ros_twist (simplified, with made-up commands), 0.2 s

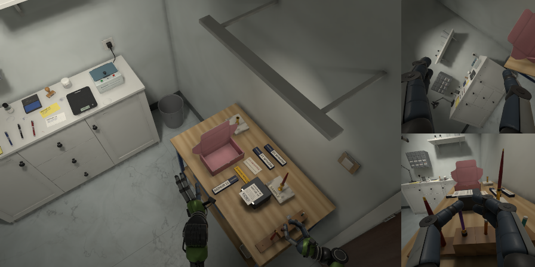R 540 -209 128, 86 52 2, 52 -86 0, 15, tips 0 -17 145, 12 16 147, -12 15 146. L 655 232 411, 97 26 2, 13 -41 -90, 126, tips 0 75 145, 12 -74 147, -12 -74 147. Base. Camera 187 148 1467, 55 2 -83, -3 -100 -5

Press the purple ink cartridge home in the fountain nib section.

right_twist: {linear: {x: -0.001, y: 0.001, z: -0.021}, angular: {x: 0.00, y: 0.00, z: 0.00}}
right_gripper: {position: 0.015}
right_thumb: {thumb_x: 0.000, thumb_y: 0.000, thumb_z: 0.000}
right_index: {index_x: 0.000, index_y: 0.000, index_z: 0.000}
right_middle: {middle_x: 0.000, middle_y: 0.000, middle_z: 0.000}
left_twist: {linear: {x: 0.000, y: 0.000, z: 0.000}, angular: {x: 0.00, y: 0.00, z: 0.00}}
left_gripper: {position: 0.126}
left_thumb: {thumb_x: 0.000, thumb_y: 0.000, thumb_z: 0.000}
left_index: {index_x: 0.000, index_y: 0.000, index_z: 0.000}
left_middle: {middle_x: 0.000, middle_y: 0.000, middle_z: 0.000}
cmd_vel: {linear: {x: 0.000, y: 0.000}, angular: {z: 0.00}}
